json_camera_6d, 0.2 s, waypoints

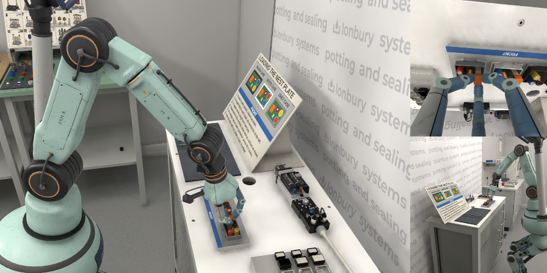R 68 219 1121, 27 79 56, 24 -61 75, 12, tips 0 -16 146, 12 7 146, -10 6 146. Base. Camera 845, 0 -85 -53
{"arm": {"position": [0.068, 0.219, 1.121], "rotation": [-0.935, 0.068, 0.348, 0.236, -0.614, 0.753], "gripper": 0.012, "thumb": [0.000, -0.016, 0.146], "index": [0.012, 0.007, 0.146], "middle": [-0.010, 0.006, 0.146]}, "base": [0.000, 0.000, 0.000]}

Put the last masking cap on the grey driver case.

{"arm": {"position": [0.072, 0.220, 1.123], "rotation": [-0.959, -0.026, 0.282, 0.247, -0.563, 0.789], "gripper": 0.000, "thumb": [0.000, -0.008, 0.142], "index": [0.002, -0.002, 0.140], "middle": [-0.005, 0.003, 0.143]}, "base": [0.000, 0.000, 0.000]}
